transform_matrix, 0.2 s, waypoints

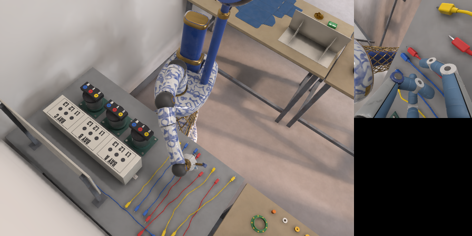R 429 290 60, -63 14 -77, 74 -18 -64, 33, tips 0 28 103, 20 11 147, -20 11 147. Base. Camera 1003 319 1488, -47 -13 -87, -42 91 8
matrix: 0.229 0.743 -0.628 0.429 0.973 -0.185 0.137 0.290 -0.014 -0.643 -0.766 0.060; gripper: 0.033; thumb: 0.000 0.028 0.103; index: 0.020 0.011 0.147; middle: -0.020 0.011 0.147
base: 0.000 0.000 0.000

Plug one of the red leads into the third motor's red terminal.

matrix: 0.231 0.748 -0.622 0.425 0.973 -0.180 0.144 0.290 -0.004 -0.639 -0.769 0.050; index: 0.021 0.011 0.147
